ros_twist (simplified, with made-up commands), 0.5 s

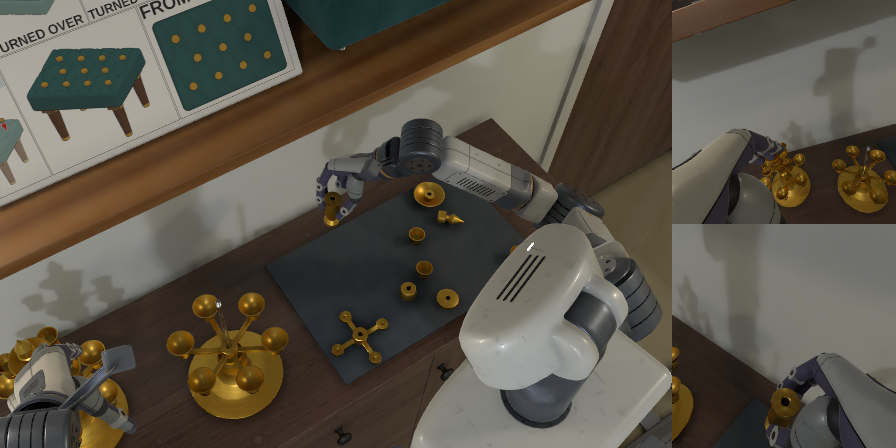R 551 -150 244, -4 43 -90, 100 7 0, 20, tips 15 28 124, 24 62 125, 6 64 125, -10 42 56, -22 42 51. L 400 361 521, 0 -34 -94, -100 0 0, 96, tips 15 12 123, 21 -106 124, 4 -106 125, -13 -107 122, -28 -104 102. Base. Camera -28 391 1351, 41 -39 -83, -68 -73 1

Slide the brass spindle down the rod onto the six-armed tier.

right_twist: {linear: {x: -0.019, y: 0.216, z: 0.081}, angular: {x: 0.00, y: 0.01, z: 0.37}}
right_gripper: {position: 0.005}
right_thumb: {thumb_x: 0.000, thumb_y: 0.000, thumb_z: 0.000}
right_index: {index_x: 0.000, index_y: 0.000, index_z: 0.000}
right_middle: {middle_x: 0.000, middle_y: 0.000, middle_z: 0.000}
right_ring: {ring_x: 0.000, ring_y: 0.000, ring_z: 0.000}
right_little: {little_x: 0.000, little_y: 0.000, little_z: 0.000}
left_twist: {linear: {x: 0.000, y: 0.000, z: 0.000}, angular: {x: 0.00, y: 0.00, z: 0.00}}
left_gripper: {position: 0.096}
left_thumb: {thumb_x: 0.000, thumb_y: 0.000, thumb_z: 0.000}
left_index: {index_x: 0.000, index_y: 0.000, index_z: 0.000}
left_middle: {middle_x: 0.000, middle_y: 0.000, middle_z: 0.000}
left_ring: {ring_x: 0.000, ring_y: 0.000, ring_z: 0.000}
left_little: {little_x: 0.000, little_y: 0.000, little_z: 0.000}
cmd_vel: {linear: {x: 0.000, y: 0.000}, angular: {z: 0.000}}
